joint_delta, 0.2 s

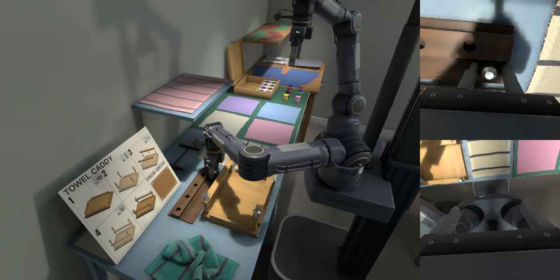R joints -38 20 24 66 -19 114 57, 309 -6 517, 0 0 -100, 0 -100 0, 110. L joints 35 77 64 81 -88 80 43, 556 197 21, 0 0 -100, 0 -100 0, 44. Torso joints 502. Base. Camera 188 1044 794, 35 -76 -54, -91 -42 0

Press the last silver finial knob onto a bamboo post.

L500500500500501500499460 B500500500
